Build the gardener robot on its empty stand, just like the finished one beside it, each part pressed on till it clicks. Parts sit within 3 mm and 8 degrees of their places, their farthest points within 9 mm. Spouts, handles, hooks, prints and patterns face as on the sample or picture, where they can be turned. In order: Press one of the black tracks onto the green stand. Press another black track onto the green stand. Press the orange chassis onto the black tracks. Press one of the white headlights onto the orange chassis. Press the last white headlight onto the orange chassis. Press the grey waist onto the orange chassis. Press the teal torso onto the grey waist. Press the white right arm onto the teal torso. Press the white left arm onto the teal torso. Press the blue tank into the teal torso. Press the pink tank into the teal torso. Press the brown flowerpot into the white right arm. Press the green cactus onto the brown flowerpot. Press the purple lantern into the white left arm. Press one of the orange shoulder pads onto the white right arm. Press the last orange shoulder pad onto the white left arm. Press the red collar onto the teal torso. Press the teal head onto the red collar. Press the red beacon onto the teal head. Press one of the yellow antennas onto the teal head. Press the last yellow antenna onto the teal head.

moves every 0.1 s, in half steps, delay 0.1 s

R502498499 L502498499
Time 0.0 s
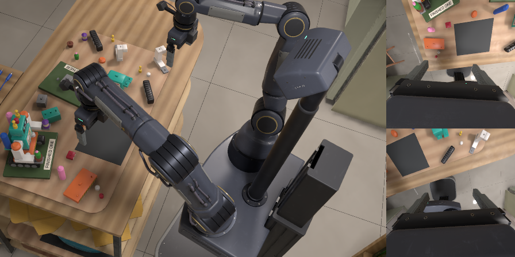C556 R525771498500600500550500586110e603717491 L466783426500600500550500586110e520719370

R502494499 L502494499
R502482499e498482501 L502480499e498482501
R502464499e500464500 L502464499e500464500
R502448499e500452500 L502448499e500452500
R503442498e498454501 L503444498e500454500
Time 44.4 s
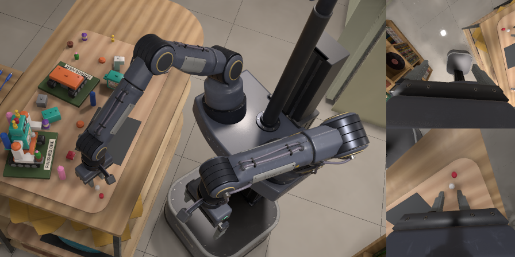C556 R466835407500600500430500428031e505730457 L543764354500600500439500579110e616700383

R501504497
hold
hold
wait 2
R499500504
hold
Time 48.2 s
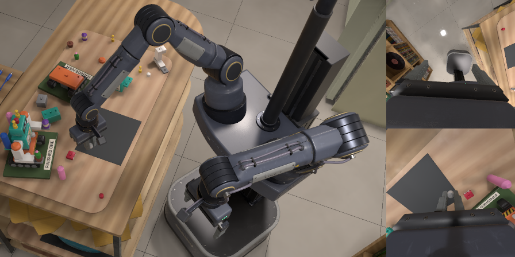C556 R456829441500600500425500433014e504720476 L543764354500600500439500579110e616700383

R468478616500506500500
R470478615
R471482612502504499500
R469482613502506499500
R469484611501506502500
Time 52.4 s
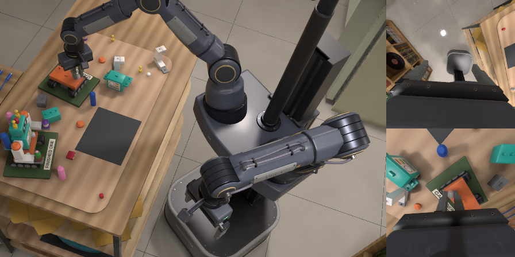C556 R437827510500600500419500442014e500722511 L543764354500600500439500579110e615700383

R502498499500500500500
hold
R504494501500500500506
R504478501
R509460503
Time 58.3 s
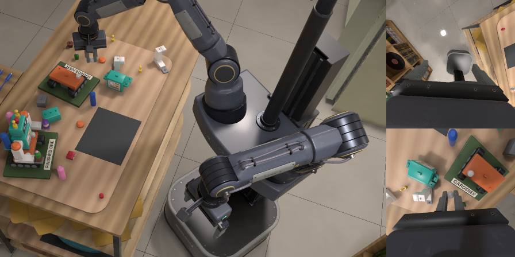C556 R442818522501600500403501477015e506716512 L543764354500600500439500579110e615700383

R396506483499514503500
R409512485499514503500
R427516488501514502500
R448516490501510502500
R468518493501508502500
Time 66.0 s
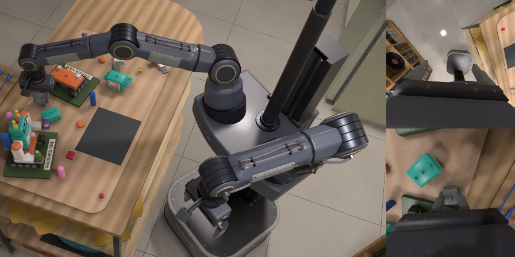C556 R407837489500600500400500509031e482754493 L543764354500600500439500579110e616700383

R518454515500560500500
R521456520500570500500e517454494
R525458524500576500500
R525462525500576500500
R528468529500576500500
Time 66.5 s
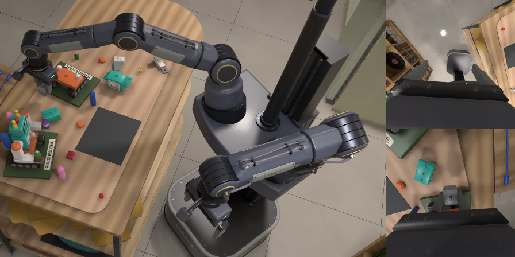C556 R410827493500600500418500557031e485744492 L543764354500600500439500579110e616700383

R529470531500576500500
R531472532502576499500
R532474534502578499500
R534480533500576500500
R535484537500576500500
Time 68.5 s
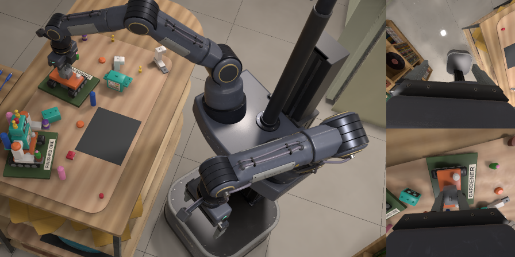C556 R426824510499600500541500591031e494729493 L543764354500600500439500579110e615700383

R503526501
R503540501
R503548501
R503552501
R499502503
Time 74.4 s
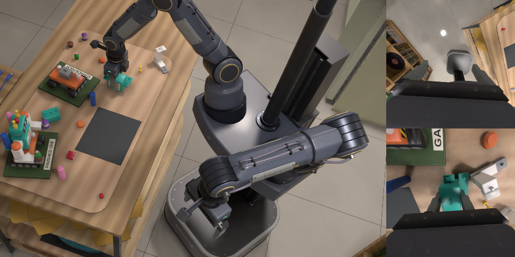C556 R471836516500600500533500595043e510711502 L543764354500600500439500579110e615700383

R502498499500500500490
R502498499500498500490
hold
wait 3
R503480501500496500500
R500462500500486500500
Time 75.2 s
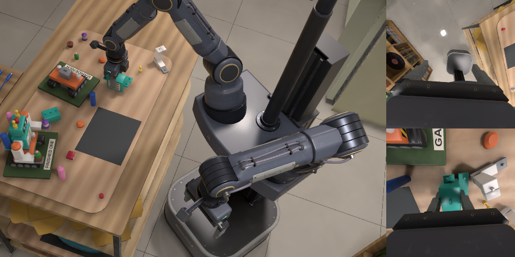C556 R471836516500600500532500595043e510711502 L543764354500600500439500579110e615700383

R494452500500470500500
R487454498500452500500
R479456499500438500500
R476460497500430500500
R472462497499426503500
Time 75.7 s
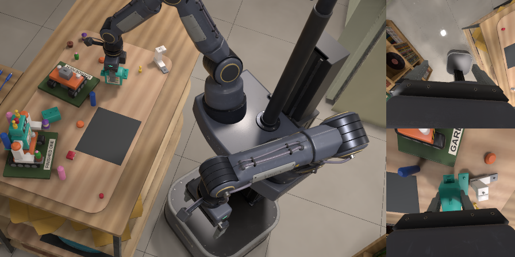C556 R468826515501600500501500600043e516707505 L543764354500600500439500579110e615700383

R469464495498426501500
R467464496500424500500
R467468496500424500500
R465470495501426502500
R463472495501424502500e487506500
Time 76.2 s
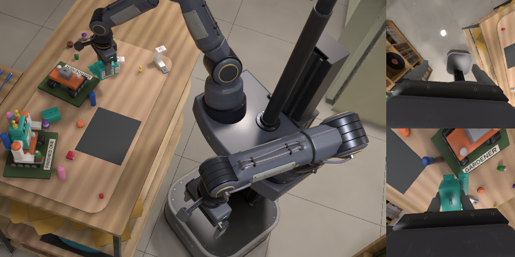C556 R459817514500600500433501574043e517707509 L543764354500600500439500579110e615700383

R463474495500426500500
R462474493500426500500
R460474494500424500500
R461476496501426502500
R460478494501424502500
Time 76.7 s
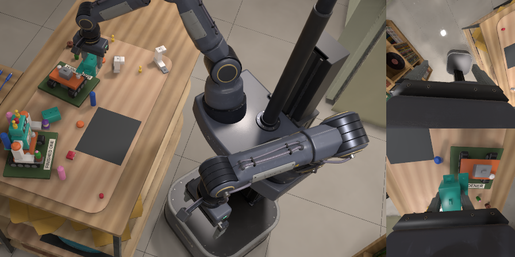C556 R450811513501600500403500524043e514709510 L543764354500600500439500579110e615699383

R460480494501424502500
R458482495500424500500
R456484495500424500500
R456486495500424500500
R458488493501426502500
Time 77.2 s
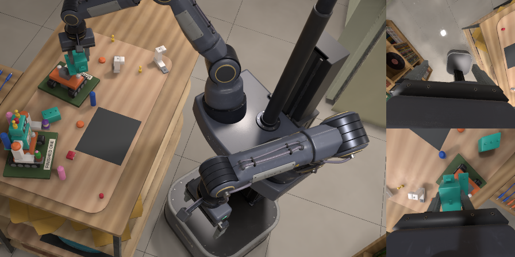C556 R438807512500600501409500458043e509713511 L543764354500600500439500579110e615699383

R456494493501426502500
R458502495500432500500
R467512496500444500500
R480518498501460502500
R493514498501476502500
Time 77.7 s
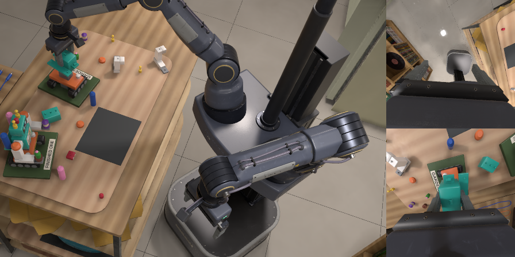C556 R427808510500600501453501412043e500722512 L543764354500600500439500579110e615699383

hold
R502496499
hold
R502498499
R504502499
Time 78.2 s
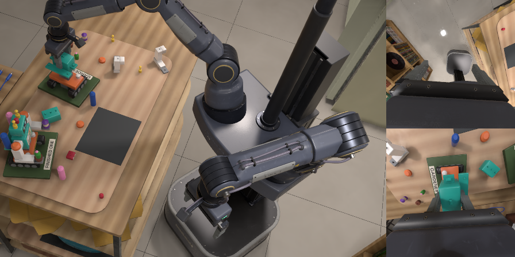C556 R426809510499600501459500409043e500723513 L543764354500600500439500579110e615699383

R504506499
R504508499
R502510499
R502510499
R502510499
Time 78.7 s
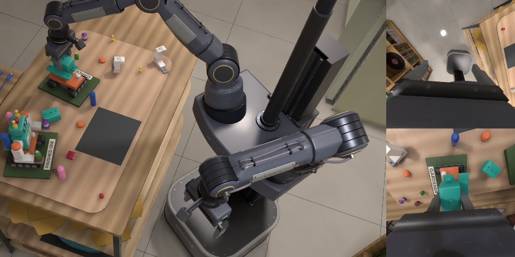C556 R426811510499600501459501409043e499723513 L543764354500600500439500579110e615699383

R503518501
R503524501
R503538501500500500500
R503548501
R503550501
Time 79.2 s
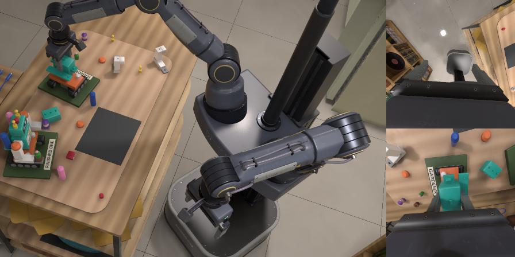C556 R426813510499600500459500409043e498724513 L543764354500600500439500579110e615699383

R500546500
R497502503
hold
hold
hold
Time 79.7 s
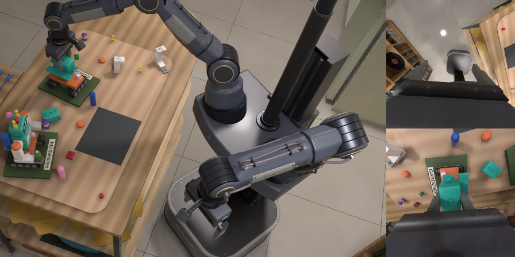C556 R426813510500600500459500409043e499725513 L543764354500600500439500579110e615700383

hold
hold
R501500502
R503500501
R503498501
R503496501
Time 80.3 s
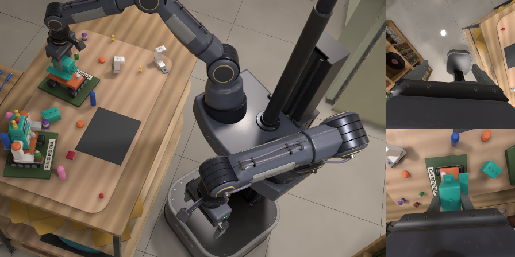C556 R426813510499600500459500409043e499724513 L543764354500600500439500579110e615699383

R504494499
R504492499
hold
hold
R502496499
R502498499500500500511
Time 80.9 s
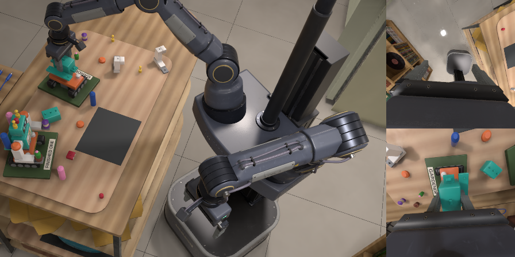C556 R426813510499600500459500409043e499724513 L542764354500600500439500579110e615699383

hold
hold
R504500501
R504498501
R504480501
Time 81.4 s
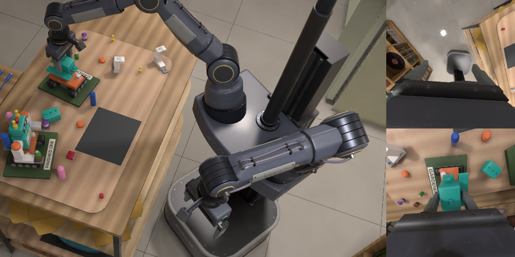C556 R426813510499600500459500409054e499724513 L543764354500600500439500579110e615699383

R504456501500502500488
R507434502500504500500
R517426507500508500500
R547440522500522500500
R578458540500538500500
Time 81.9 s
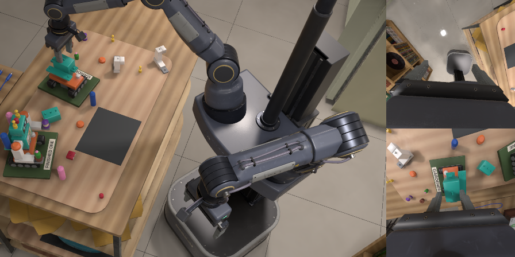C556 R428800511499600500455500411042e503720513 L543764354500600500439500579110e615699383

R598480550500552500500
R603496553500560500500
R603510551500564500500 L502500499
R601514551500564500500
R601518551500566500500
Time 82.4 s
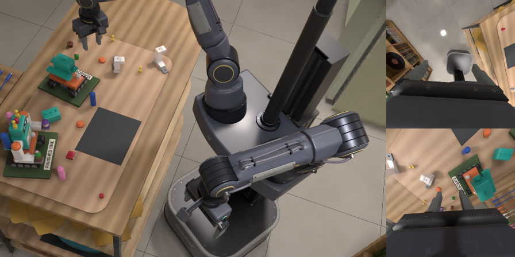C556 R455798525499600501415499448042e525704518 L543764354500600500439500579110e615699383

R598520550499564498500
R598524550499564498500
R598526550500564500500
R596528549500564500500
R596530549500564500500
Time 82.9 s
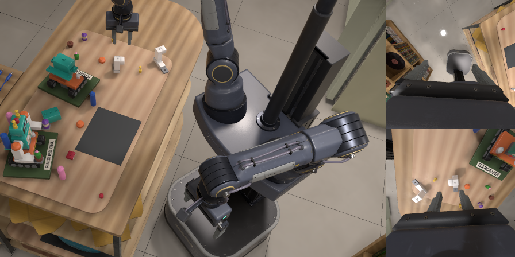C556 R477804536499600501400499498042e537699520 L543764354500600500439500579110e615699383

R596532549499564498500
R593534547499564498500
R593536547500564500500
R591538546500564500500
R576538540500562500500
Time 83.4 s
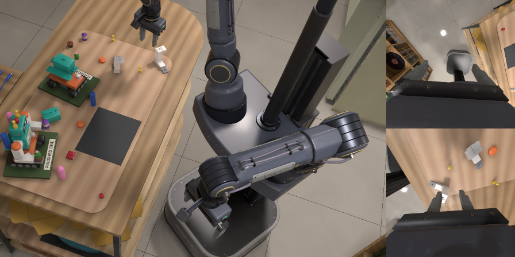C556 R501813549499600500415499552042e545697519 L543764354500600500439500579110e615700383

R563536532500560500500
R543530522500546500500
R530526513499534498500
R515516508501520497500
hold
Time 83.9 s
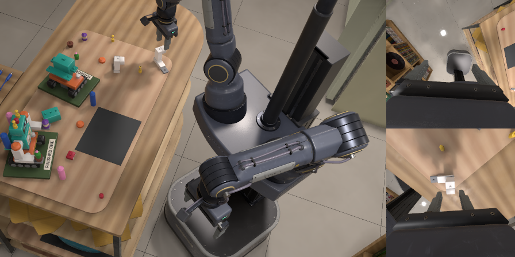C556 R513822555500600500444500583042e541698521 L543764354500600500439500579110e615700383

hold
hold
R502506499
R499514498
R499522498499500503500
R500526500
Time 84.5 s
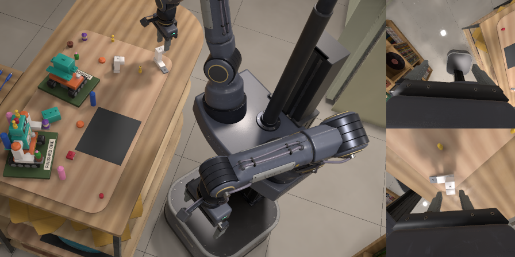C556 R513823555501600501445500584042e539699521 L543764354500600500439500579110e615700383

R503526501
R504526501
R503520501
R503514501
hold
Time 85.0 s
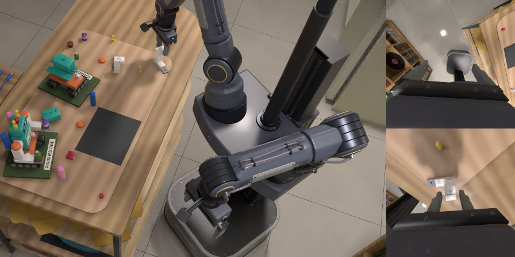C556 R513830555500600500445500584042e532703524 L543764354500600500439500579110e615700383

R502500499
hold
R502498499500500500460
R502498499500500500460
R502498499500500500460
hold
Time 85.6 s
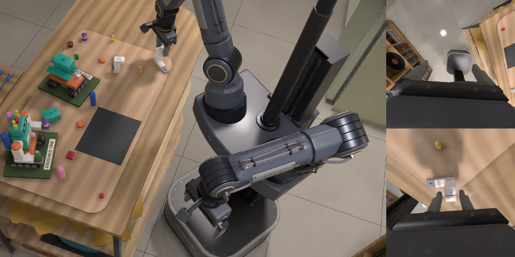C556 R513831555500600500445500584040e532703524 L543764354500600500439500579110e615700383

R503500501500500500468
hold
hold
hold
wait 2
R497480497500494500500
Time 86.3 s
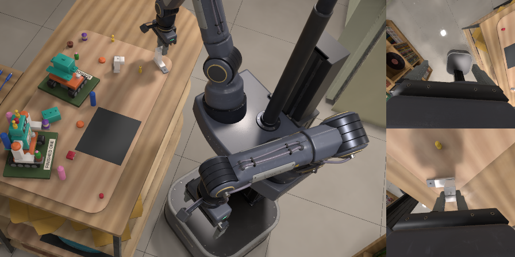C556 R513831555500600500445500584025e532703524 L543764354500600500439500579110e615700383

R489458491500486500500
R467444477500468500500
R445440461500454500500
R426444448500440500500
R416450443500432500500
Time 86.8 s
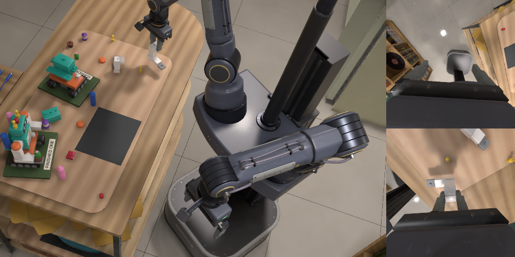C556 R504819549500600500426500567025e540699520 L543764354500600500439500579110e615700383

R411456441500430500500
R406460436500428500500
R408464437498430501500
R407466435498428501500
R408470437498430501500
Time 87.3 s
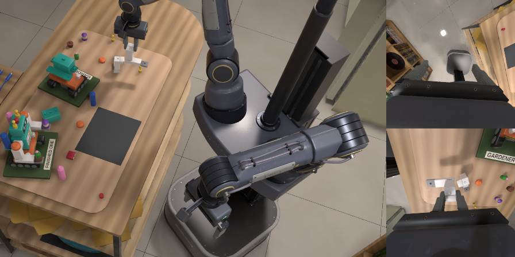C556 R480809533500600500401500511025e539699519 L543764354500600500439500579110e615700383

R408472437500430500500
R408476437501430502500
R405478434499428503500
R406484436498430501500
R411490439500430500500
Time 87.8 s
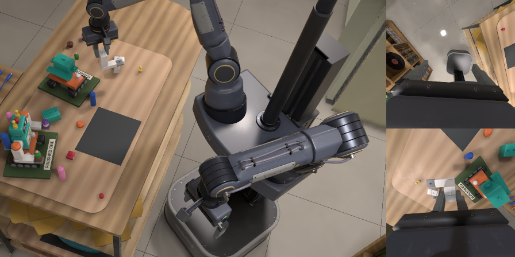C556 R456803517500600500414500450025e525704517 L543764354500600500439500579110e615699383

R419500444501430502500
R435508454499436503500
R456516468498448501500
R475520481500460500500
R489514493501478502500
